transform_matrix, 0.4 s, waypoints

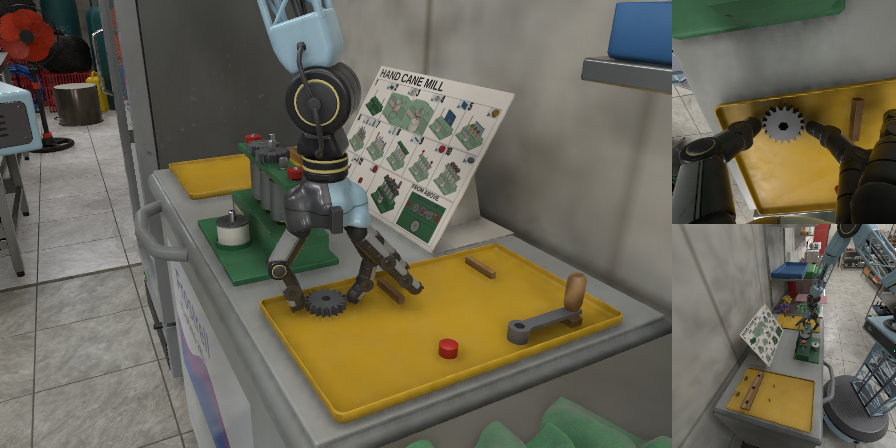R 407 -435 887, 0 0 -100, 86 -52 0, 60, tips 0 -43 176, 30 125 157, 0 40 178, -30 122 159. Base. Camera -67 -924 1286, 65 65 -39, 70 -71 0
matrix: 0.516 0.857 -0.003 0.407 0.857 -0.516 0.002 -0.435 0.000 -0.003 -1.000 0.887; gripper: 0.060; thumb: 0.000 -0.043 0.176; index: 0.030 0.125 0.157; middle: 0.000 0.040 0.178; ring: -0.030 0.122 0.159
base: 0.000 0.000 0.000

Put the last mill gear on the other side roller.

matrix: 0.516 0.857 -0.004 0.407 0.857 -0.516 0.003 -0.435 0.000 -0.005 -1.000 0.887; gripper: 0.039; thumb: 0.000 -0.033 0.174; index: 0.030 0.119 0.162; middle: 0.000 0.026 0.175; ring: -0.030 0.121 0.160
base: 0.000 0.000 -0.001
